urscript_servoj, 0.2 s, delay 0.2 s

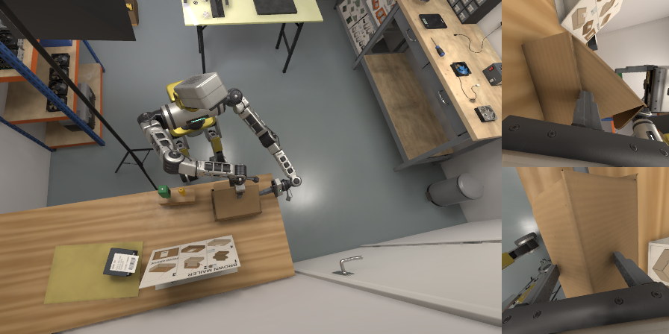R joints 111 -5 -110 67 112 -78 -10, 484 68 159, 10 -2 -99, 97 -23 11, 91. L joints 59 26 -37 28 122 -102 -36, 549 190 93, -10 -98 -17, -44 -11 89, 0. Torso joints 359. Base. Camera 742 -143 1377, -26 25 -93, 42 90 13
servoj([1.9344, -0.0853, -1.9282, 1.1662, 1.9593, -1.3635, -0.1745]) # right
rq_move(43) # right
servoj([1.0289, 0.4521, -0.6371, 0.4903, 2.1344, -1.7766, -0.6267]) # left
rq_move(255) # left
set_torso([0.359])
set_base([0.000, 0.000, 0.0000])

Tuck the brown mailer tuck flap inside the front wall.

servoj([1.9334, -0.0845, -1.9296, 1.1661, 1.9576, -1.3613, -0.1759]) # right
rq_move(45) # right
servoj([1.0222, 0.4663, -0.6283, 0.5419, 2.1372, -1.7649, -0.5892]) # left
set_base([0.000, 0.000, 0.0001])
